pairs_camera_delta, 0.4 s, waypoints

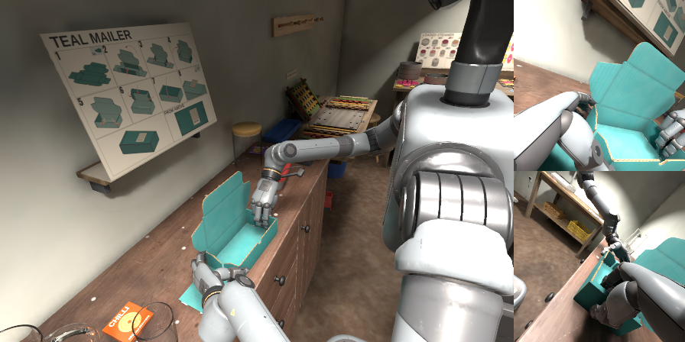R 28 164 910, -5 93 36, -44 30 -85, 6, tips 17 35 123, 24 58 125, 6 57 124, -14 43 56. L -87 246 762, 39 -6 92, 91 20 -37, 96, tips 15 16 119, 30 -114 119, 6 -113 121, -19 -113 117. Base. Camera 626, -4 -87 -49

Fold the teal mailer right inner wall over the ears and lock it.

R: position x=+1 y=+8 z=+5 rotation rx=-0.3 ry=+0.3 rz=-0.5 grip=-6 thumb thumb_x=+1 thumb_y=+6 thumb_z=-2 index index_x=+0 index_y=-5 index_z=-1 middle middle_x=+0 middle_y=-3 middle_z=-1 ring ring_x=+0 ring_y=+0 ring_z=+1 | L: position x=+0 y=+0 z=+1 rotation rx=+0.1 ry=+0.1 rz=+0.2 thumb thumb_x=+0 thumb_y=-3 thumb_z=+1 index index_x=+0 index_y=+3 index_z=+1 middle middle_x=+2 middle_y=+1 middle_z=+0 ring ring_x=+0 ring_y=+0 ring_z=+0 | base forward=+0 left=+0 turn_left=+0.0
